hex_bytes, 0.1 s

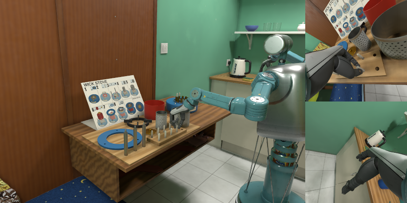R 988 288 1897, 0 100 0, -18 0 98, 96, tips 15 -12 123, 21 106 124, 4 106 125. L 142 478 1120, 0 100 0, 97 0 -26, 0, tips 15 -35 124, 17 -56 126, 6 -44 71. Base. Camera 538, 0 29 96, 100 -2 0

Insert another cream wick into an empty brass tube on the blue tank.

8008008008008008000008008008008008008008008008008008007C7800800800FF6800800800800800800800800800800800800
